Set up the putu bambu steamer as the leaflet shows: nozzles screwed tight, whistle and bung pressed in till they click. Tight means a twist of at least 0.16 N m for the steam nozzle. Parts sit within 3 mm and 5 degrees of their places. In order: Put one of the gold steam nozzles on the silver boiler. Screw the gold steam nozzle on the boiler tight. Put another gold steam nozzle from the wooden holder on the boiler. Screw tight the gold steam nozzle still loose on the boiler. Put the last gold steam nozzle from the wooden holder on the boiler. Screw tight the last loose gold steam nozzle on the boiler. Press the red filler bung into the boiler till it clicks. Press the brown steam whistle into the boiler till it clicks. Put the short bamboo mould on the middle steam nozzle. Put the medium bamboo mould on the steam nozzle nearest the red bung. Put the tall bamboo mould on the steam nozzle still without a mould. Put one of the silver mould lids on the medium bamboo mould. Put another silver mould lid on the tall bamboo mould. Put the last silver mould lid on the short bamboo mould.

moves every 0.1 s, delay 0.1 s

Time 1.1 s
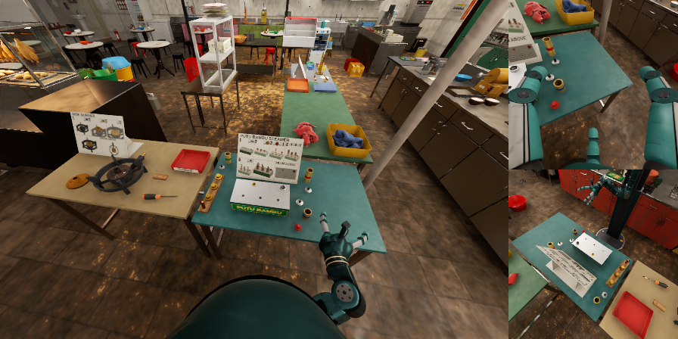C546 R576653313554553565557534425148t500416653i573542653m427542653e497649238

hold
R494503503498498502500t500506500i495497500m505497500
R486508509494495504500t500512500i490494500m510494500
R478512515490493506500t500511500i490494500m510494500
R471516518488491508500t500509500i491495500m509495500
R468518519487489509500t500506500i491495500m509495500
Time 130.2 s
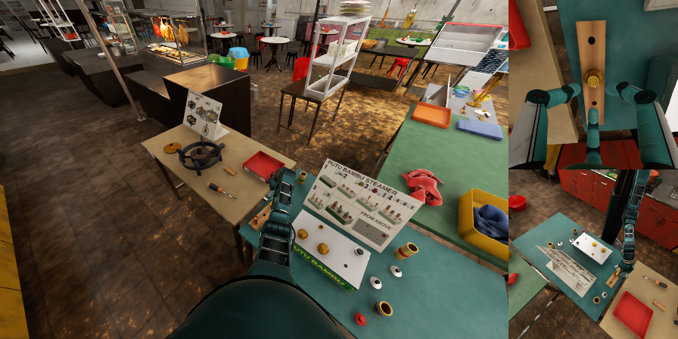C546 R526685379500600500523500403046t500468653i527516653m473515653e513624297

R500518500e500520500
R500514500e500520500
R500509500e500515500
hold
hold
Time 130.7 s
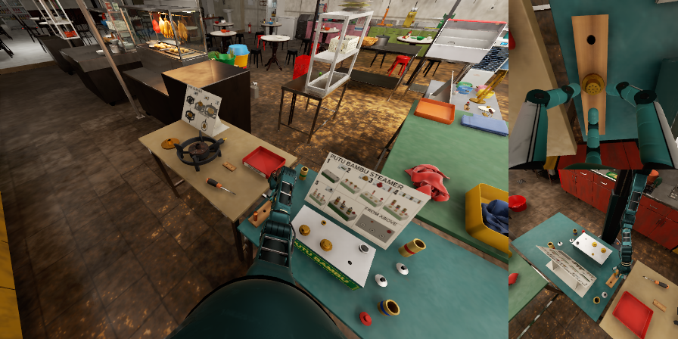C546 R526684378500600500523500403046t500468653i527516653m473515653e513624297

hold
hold
hold
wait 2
R500508500t500501499i498499499m502499499
R499516500t500506499i493496498m507496498
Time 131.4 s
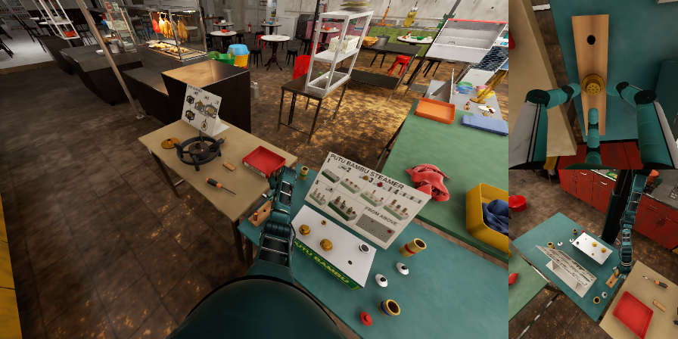C546 R526684379500600500523500403046t500469653i527516653m473515653e513624297

R499520500t500502500i498499500m502499500
R500519500t500503499i496498499m504498499
R500512500t500508497i490494496m510494496
Rt500501500i498499500m502499500
Rt500504499i495497498m505497498
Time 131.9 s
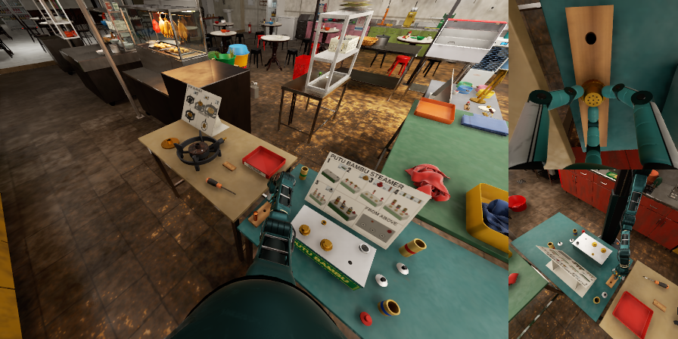C546 R526692379500600500523500403029t500476650i519511650m481511650e513623298

Rt500495502i505503502m494504502
Rt500499502i504502502m496502502
Rt500501502i503502502
hold
Rt500506500
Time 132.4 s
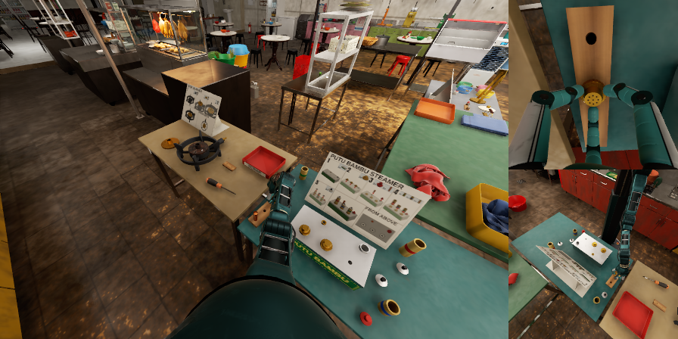C546 R525692379500600500523500403036t500475653i523513653m477514653e513623298

Rt500504498i495497498m505497498
Rt500509496i487493495m513492495
Rt500513494i481489491m519489491
Rt500513494i483490491m517490491
Rt500508496i489494495m510494495
Rt500507497
hold
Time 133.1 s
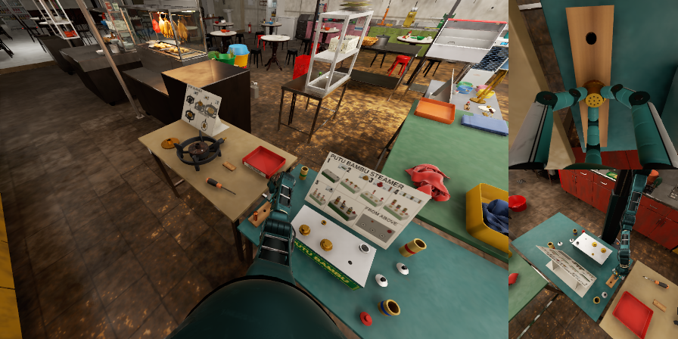C546 R525692379500600500523500403026t500480651i519511651m481511651e513623298

hold
R500498500
R500493500e501494500
R500487500e501486500
R500480500e501480500
R500475499t500508496i489493494m511493495e500479499
R500472499t500510495i487491493m513492493e500479499
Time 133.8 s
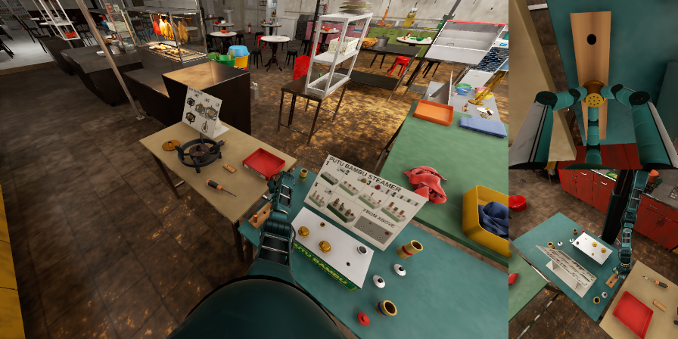C546 R526691379500600500523500403026t500480651i519511651m481511651e513624298

R500474500t500511495i485490492m514491493e500478500
R500477500t500512495i484490492m515491492e500478501
R500479500i484490492m515491492e500478501
R500477500i484490492m515491492e500479500
R500477500e500479500
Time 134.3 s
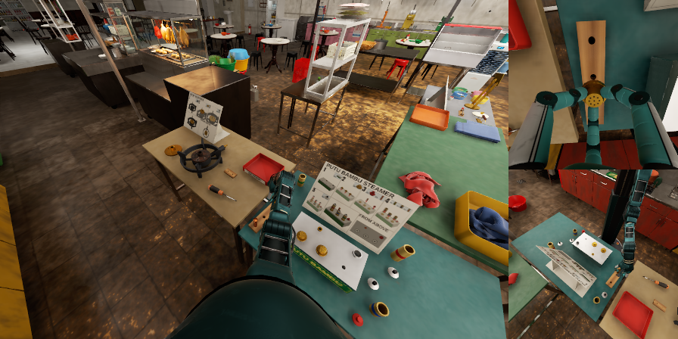C546 R526690379500600500523500403025t500481651i519511651m481511651e513625298

R500479499i484490491m515491492e500479500
R500479499e500478500
R500478500i484489491m515490492e500477500
R500478500i484489491e500477501
R500479500i484489491e500477501
